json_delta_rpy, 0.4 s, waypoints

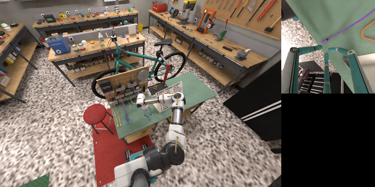R 433 -262 92, -31 -26 -91, 65 -76 -1, 20, tips 0 -28 199, 6 3 200, -15 2 202. Base. Camera 12 -30 1164, 57 -17 -80, -30 -95 -1

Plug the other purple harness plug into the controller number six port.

{"arm": {"position": {"x": -21.5, "y": -9.4, "z": -32.7}, "rotation": {"roll": -7.5, "pitch": -0.9, "yaw": -14.6}, "thumb": {"thumb_x": 0.0, "thumb_y": 0.5, "thumb_z": -0.3}, "index": {"index_x": -0.1, "index_y": -0.4, "index_z": 0.3}, "middle": {"middle_x": -0.3, "middle_y": 0.3, "middle_z": -0.2}}, "base": {"forward": 0.3, "left": 0.4, "turn_left": 0.0}}
